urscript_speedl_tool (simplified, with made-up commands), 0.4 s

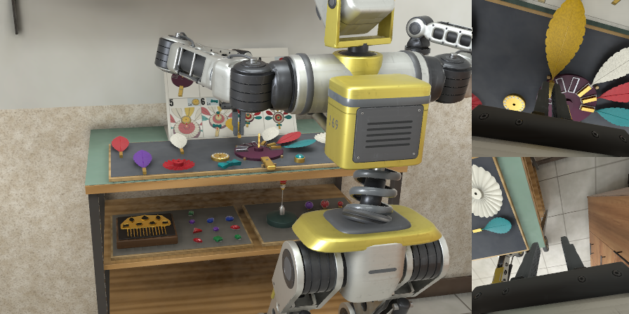R 519 398 1631, 0 100 0, 98 0 22, 38. L 13 495 1619, 0 100 0, 98 0 20, 7. Base. Camera 561, 0 34 94, 100 -1 0

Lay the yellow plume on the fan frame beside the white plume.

right: speedl(in_tool([0.000, 0.000, 0.000, 0.00, 0.00, 0.00]), a=5)
right: rq_move(167)
left: speedl(in_tool([0.002, 0.111, 0.017, 0.00, 0.00, 0.00]), a=5)
left: rq_move(254)
set_base([0.000, 0.000, 0.000])
